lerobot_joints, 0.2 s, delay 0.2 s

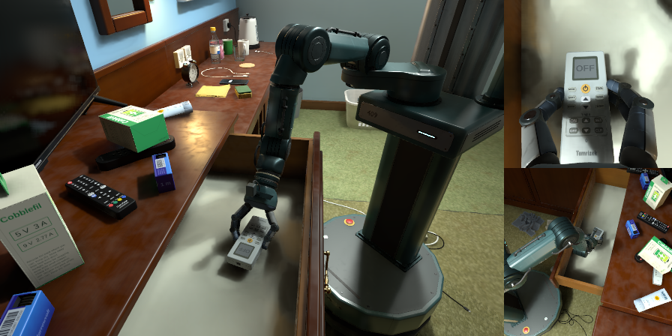R joints 48 -50 70 101 -35 -40 97, 599 2 733, 63 40 -67, 54 -84 0, 54, tips 0 -37 122, 10 31 123, -10 31 123. Torso joints 636. Camera 842 395 1240, -45 -70 -56, -83 56 -3
{"j1.pos": 47.7, "j2.pos": -50.5, "j3.pos": 69.7, "j4.pos": 101.2, "j5.pos": -34.9, "j6.pos": -40.4, "j7.pos": 97.3, "grip.pos": 51, "thumb_x.pos": 0.0, "thumb_y.pos": -37.3, "thumb_z.pos": 122.0, "index_x.pos": 9.7, "index_y.pos": 31.0, "index_z.pos": 123.0, "middle_x.pos": -9.7, "middle_y.pos": 31.0, "middle_z.pos": 123.2, "t1.pos": 636.3}

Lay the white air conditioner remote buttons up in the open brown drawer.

{"j1.pos": 47.4, "j2.pos": -50.0, "j3.pos": 71.3, "j4.pos": 100.0, "j5.pos": -34.7, "j6.pos": -40.8, "j7.pos": 96.8, "grip.pos": 36, "thumb_x.pos": 0.0, "thumb_y.pos": -23.2, "thumb_z.pos": 120.2, "index_x.pos": 9.7, "index_y.pos": 19.8, "index_z.pos": 121.2, "middle_x.pos": -9.7, "middle_y.pos": 19.8, "middle_z.pos": 121.3, "t1.pos": 636.3}
